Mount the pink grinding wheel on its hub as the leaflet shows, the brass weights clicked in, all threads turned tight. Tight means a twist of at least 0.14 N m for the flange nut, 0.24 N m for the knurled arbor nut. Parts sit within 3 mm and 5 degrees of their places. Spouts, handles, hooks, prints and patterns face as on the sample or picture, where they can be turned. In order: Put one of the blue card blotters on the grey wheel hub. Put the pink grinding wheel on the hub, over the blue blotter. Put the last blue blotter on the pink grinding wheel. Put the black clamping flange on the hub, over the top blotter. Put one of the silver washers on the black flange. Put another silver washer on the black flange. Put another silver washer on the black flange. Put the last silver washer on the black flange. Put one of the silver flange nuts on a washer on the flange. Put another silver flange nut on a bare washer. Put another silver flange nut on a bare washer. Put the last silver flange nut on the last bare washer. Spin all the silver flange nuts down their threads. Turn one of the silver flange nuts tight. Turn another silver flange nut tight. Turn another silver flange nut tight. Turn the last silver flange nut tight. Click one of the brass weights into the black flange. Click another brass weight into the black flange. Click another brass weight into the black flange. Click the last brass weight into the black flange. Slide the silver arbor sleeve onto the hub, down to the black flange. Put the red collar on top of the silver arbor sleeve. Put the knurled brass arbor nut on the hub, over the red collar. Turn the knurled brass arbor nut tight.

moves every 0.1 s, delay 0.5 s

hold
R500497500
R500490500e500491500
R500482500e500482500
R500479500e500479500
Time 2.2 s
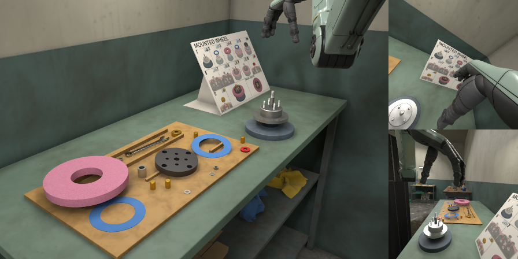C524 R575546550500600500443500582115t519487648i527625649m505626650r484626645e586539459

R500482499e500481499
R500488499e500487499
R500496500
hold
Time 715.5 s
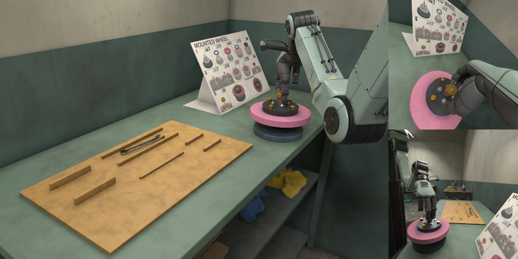C524 R574588519502600499514501599049t519522648i531590650m508590650r487549579e583567412

R497499504501499501500
R495499508501498502500
R497499506501498502500
hold
R500500499500500500500
R500500499
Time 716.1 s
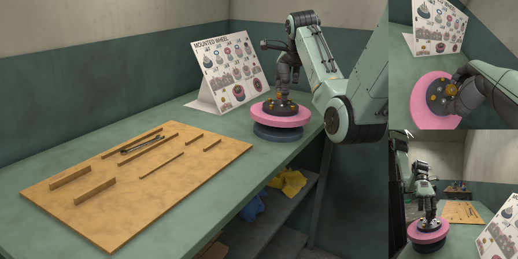C524 R574588519501600499515501599049t519522648i531590650m508590650r487549579e583567412

hold
hold
hold
Rt500502500i500496500m500497500
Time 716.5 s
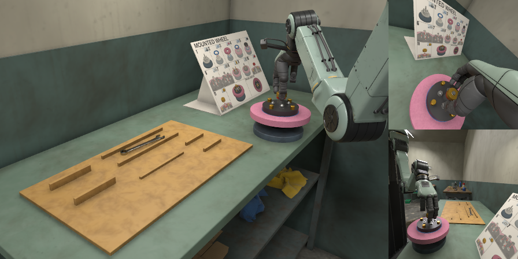C524 R573587521499600500512500599049t519522648i531590650m508590650r487549579e584566413

Rt500504500i500495500m500495500
Ri500495500
Rt500504500i500495500m500495500
Ri500495500m500495500
Rt500503500i500495500m500495500
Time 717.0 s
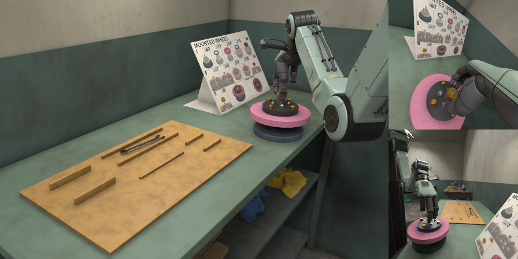C524 R573587521499600500513500599048t519522648i531590650m508590650r487549579e584566413

Rt500503500i500495500m500495500
Rt500503500i500495500m500501500
Rt500503501i500495500m500501500
Rt500504501i500494500
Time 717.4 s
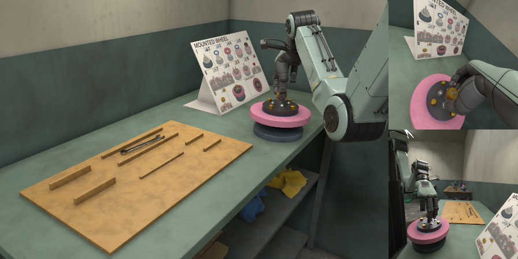C524 R573587521499600500513500599038t520526648i531583650m508584650r487549579e583566413

Rt500504500i500499500
Rt500506500
Rt500507498i499494498m500497499
Rt501519495i498487497m500490497r500500497
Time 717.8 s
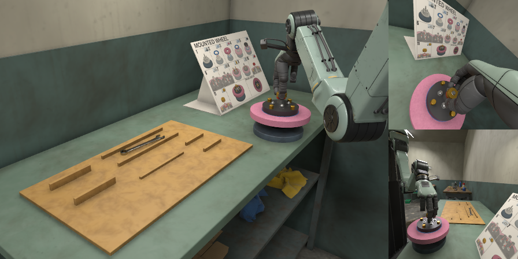C524 R573587521499600500513500599030t520530648i531577650m508581650r487549579e583566413

Rt502524492i497484495m500487495
Rr500500496
Rt502526492i497485495m499488496r500500497
Rt503529490i498483494m499487495r500500497
Rt503532488i497482493m499485494r500500497
Rt503531489i497482494m500486495r500501497
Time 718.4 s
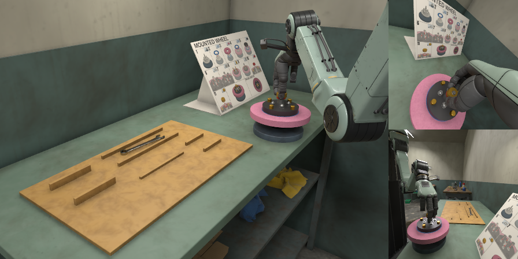C524 R573587521499600500513500599025t520534649i531575650m508581650r487549579e583566413

R501499500500504500500t503532488m500485494r500501497
R501499500500512499500t503533487i497481493r500501497
R500500500500518499500r500501497
R501500500500519500500m499484494r500501497
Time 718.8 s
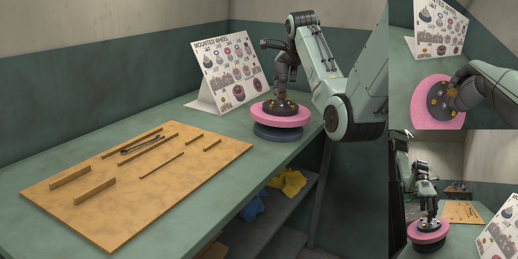C524 R573587521499600500513500599023t520534649i531574650m508580649r487549575e583566413

R502499500500519500500
R503499500500520499500
R503499500500520499500t505531488i497485494m499482492r500501499
R504499500499520500500
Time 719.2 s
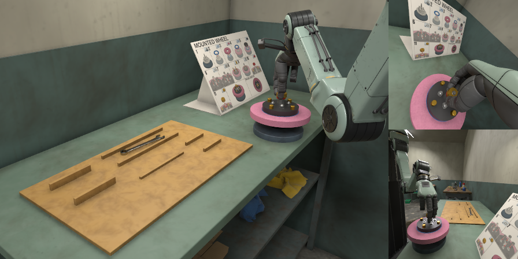C524 R573587521500600500521500598022t520535648i531573650m508580650r487550570e582566413

R505499499499516500500
R505499499500509500500t511532488i497488495m498480492
hold
hold
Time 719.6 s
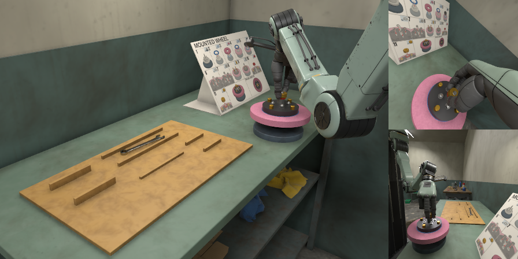C524 R572587521500600500548500588020t517536648i531570649m509581650r487551568e579565415

Rt514532488i496489496
hold
hold
hold
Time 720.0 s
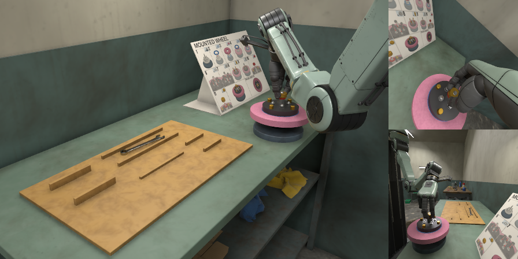C524 R572588522500600500565500576020t513536648i532568649m510582650r487552567e576563418

Rt498529489i498486495m498481494
R505498495t493521492i498488495m499483494
Ri498489495m499484494
R502498493t492513495i497487495m499484494
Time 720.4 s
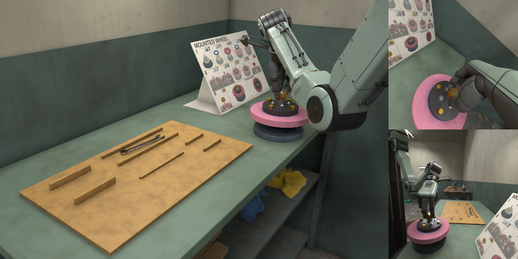C524 R572588522500600500565500576020t515536648i531569649m509582650r487552567e576563418

Rm499483493
R501498498500500500500t492513494i498484494m499482493
Rt492514494
Ri497482493m499483493
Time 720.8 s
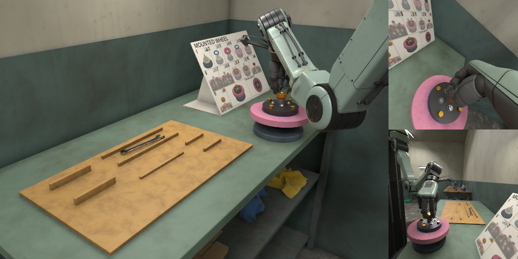C524 R572588523500600501566500576000t532556642i530565648m508577649r487552567e576563419

Rm499483493
R500499498500500500500t492515494i495481493
Rt492515493m499483492
R499499497m499483493
